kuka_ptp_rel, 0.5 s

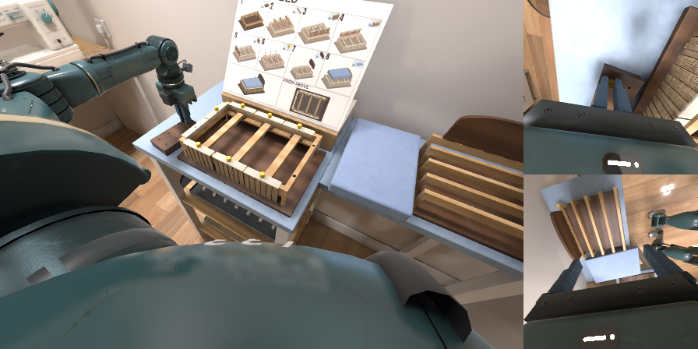R joints 134 25 -131 57 132 -98 -70, 548 -258 350, 0 0 -100, -100 0 0, 110. L joints 61 72 -64 71 82 -86 -3, 451 554 37, 0 0 -100, 0 -100 0, 11. Torso joints 360. Base. Head 31 52. Camera 94 39 461, 53 32 -78, 52 -85 0

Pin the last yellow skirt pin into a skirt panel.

L: PTP_REL {A1 3.67, A2 0.73, A3 1.89, A4 1.39, A5 -0.47, A6 -5.65, A7 0.47}
L: GRIP(0.3)
